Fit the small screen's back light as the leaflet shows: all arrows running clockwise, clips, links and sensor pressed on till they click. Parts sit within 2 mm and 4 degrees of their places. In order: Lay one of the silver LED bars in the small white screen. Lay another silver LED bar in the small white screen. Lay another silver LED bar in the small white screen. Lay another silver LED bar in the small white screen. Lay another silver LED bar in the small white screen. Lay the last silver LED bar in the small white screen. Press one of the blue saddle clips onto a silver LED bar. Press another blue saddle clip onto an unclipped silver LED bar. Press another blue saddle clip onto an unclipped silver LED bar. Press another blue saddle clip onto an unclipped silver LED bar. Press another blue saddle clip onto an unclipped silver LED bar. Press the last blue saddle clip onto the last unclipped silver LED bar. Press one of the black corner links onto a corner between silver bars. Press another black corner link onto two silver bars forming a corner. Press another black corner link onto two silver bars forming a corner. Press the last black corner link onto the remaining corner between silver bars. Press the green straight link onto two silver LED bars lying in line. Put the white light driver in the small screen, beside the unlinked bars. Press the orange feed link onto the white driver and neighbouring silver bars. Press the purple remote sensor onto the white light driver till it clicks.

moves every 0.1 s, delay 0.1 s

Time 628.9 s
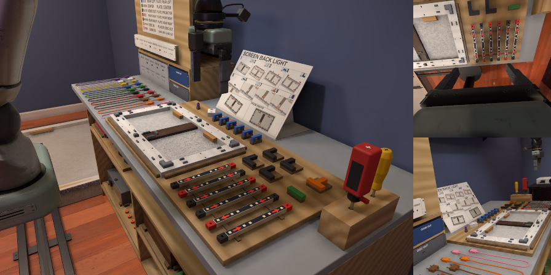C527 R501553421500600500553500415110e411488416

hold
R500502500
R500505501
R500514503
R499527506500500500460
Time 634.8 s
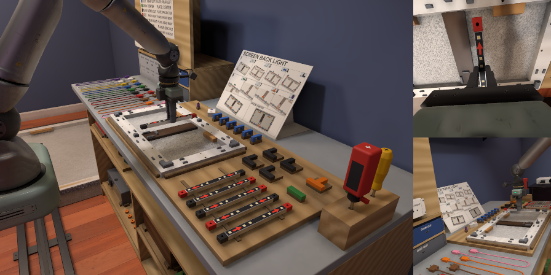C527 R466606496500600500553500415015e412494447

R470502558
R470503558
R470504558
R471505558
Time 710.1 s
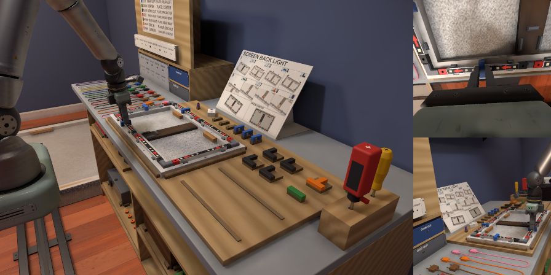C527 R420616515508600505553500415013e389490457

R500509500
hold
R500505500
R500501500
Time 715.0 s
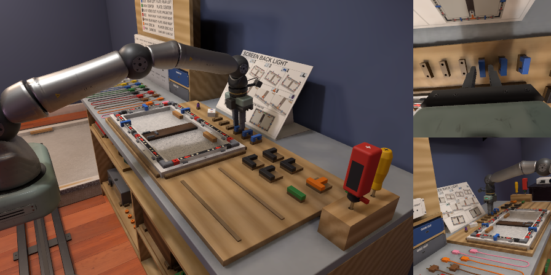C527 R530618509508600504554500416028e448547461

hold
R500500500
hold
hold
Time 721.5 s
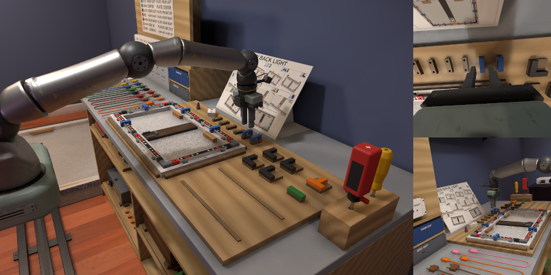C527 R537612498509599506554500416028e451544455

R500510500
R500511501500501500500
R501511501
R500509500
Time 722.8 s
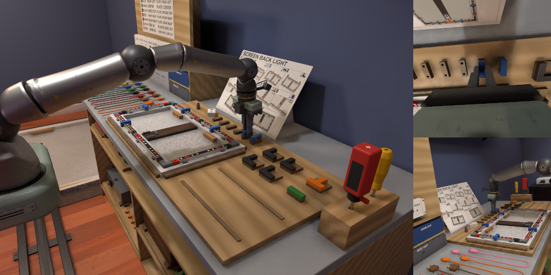C527 R537619498509599506554500416013e451547455

hold
R500493500
R498485499
R491474497
R483468494
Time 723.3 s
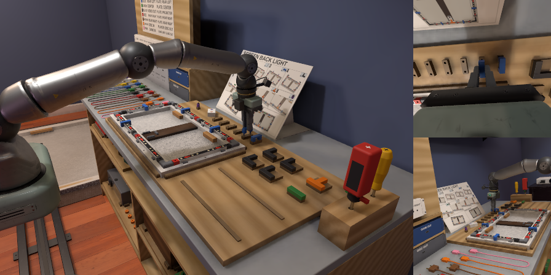C527 R536614498509599506554500416013e451545455

R471472490
R460482486
R450488482
R443491479
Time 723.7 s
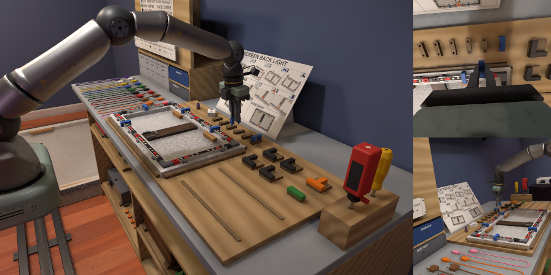C527 R522604493510599506554500416013e441522451

R440495477
R439497477
R439499478
R439501478
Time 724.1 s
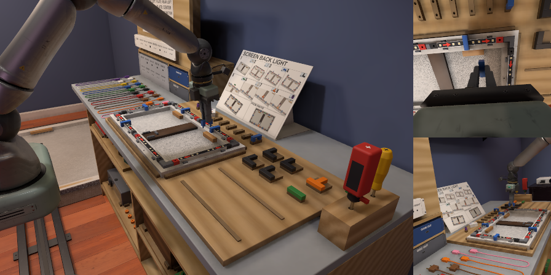C527 R496601483510599506554500416013e423500443

R439504478
R439505478
R443507479
R449508481
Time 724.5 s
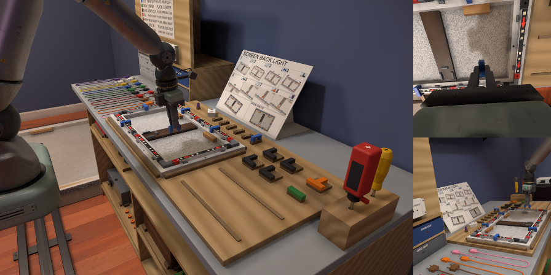C527 R469603473510599506554500416013e405488435

R458509485
R468510489
R480512493
R489514496
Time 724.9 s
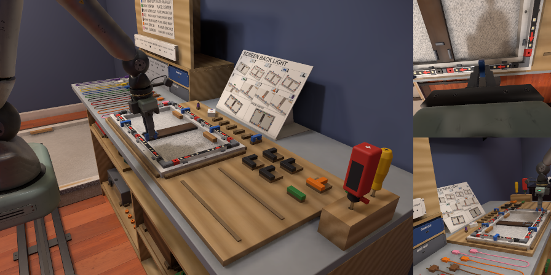C527 R453607467509599506554500416013e395483431

R495514498
R498511500
R500507500
R500503500
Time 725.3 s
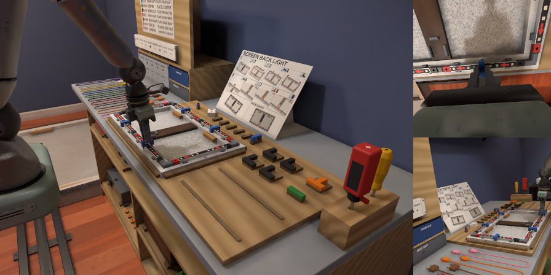C527 R451612466509599506554500416013e397484432

R500501500
hold
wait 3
R501501500500501500500
R502502500
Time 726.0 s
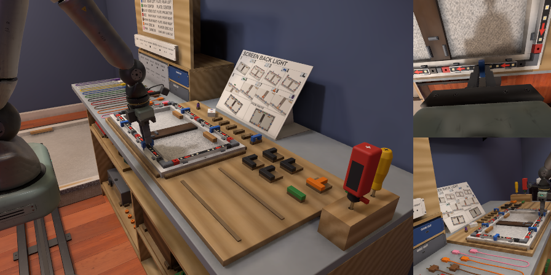C527 R451613466509599506554500416013e397484432

R501504500
R500505500
R501508500
R501509500
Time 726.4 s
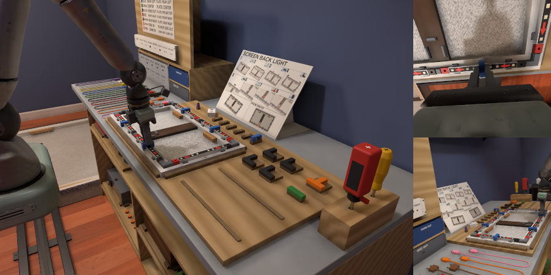C527 R451614466509599506553500415013e399485433

R501507500
R501508500
R501510500
hold
R501507500
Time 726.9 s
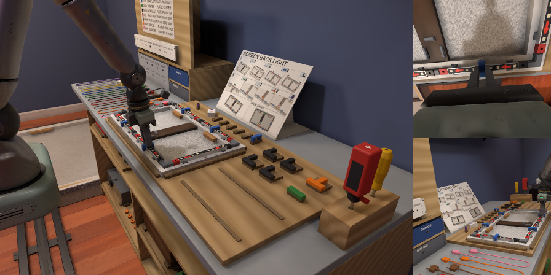C527 R451616466509599506553500415013e400485434

R501503500
hold
R501502500
hold
hold
R500500500
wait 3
R500500500500500500511
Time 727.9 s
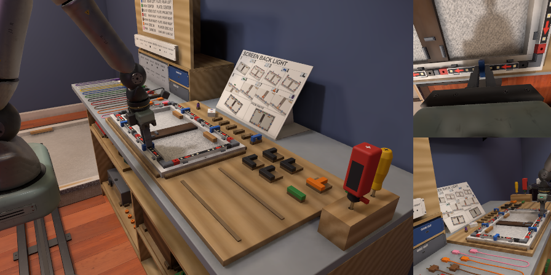C527 R451616466509599506553500415013e399485434

hold
hold
hold
R502498500
R505492501
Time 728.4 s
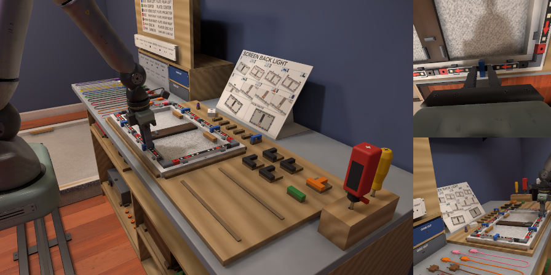C527 R451616466509599506553500415024e399485434

R513486503
R527482506
R542483509
R554487512
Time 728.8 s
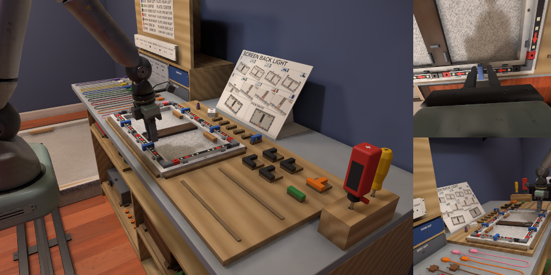C527 R457610467509599506553500415024e400485433

R561492514500500500504
R564495514500499499500
R564496514
R564498514
